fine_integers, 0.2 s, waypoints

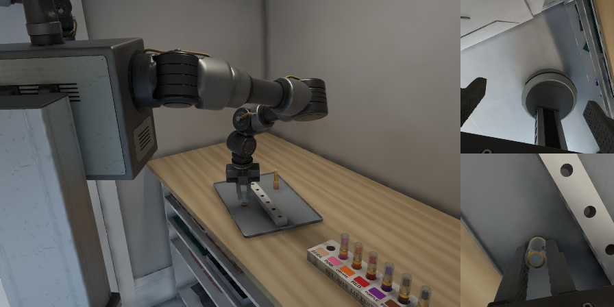R 444 -354 44, 17 1 -98, 7 -100 0, 20. L 578 257 435, 0 0 -100, 0 -100 0, 110. Camera -712 -467 675, 92 12 -38, 11 -99 -5
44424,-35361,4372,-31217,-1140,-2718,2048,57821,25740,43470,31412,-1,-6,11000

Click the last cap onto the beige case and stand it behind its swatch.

44792,-35670,6003,-31281,-322,-2721,0,57812,25735,43475,31411,14,-5,11000
